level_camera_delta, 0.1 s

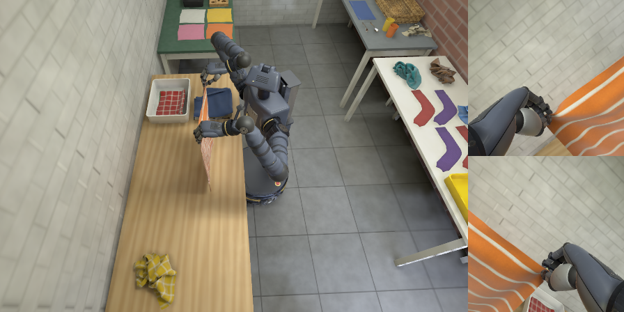R -144 873 970, -50 87 -5, -86 -50 -8, 0, tips 16 49 121, 22 57 125, 4 53 124, -13 51 122, -28 53 109. L -147 873 646, -50 87 5, 86 50 -9, 0, tips 15 -46 122, 22 -58 126, 4 -53 124, -12 -50 122, -27 -52 110. Base. Camera 1423, -1 85 53, 100 1 0

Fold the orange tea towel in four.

R500500500t503520489i497484493m500496498r500500500l500500500 L500500500t503478489i498519492m501504498r500500500
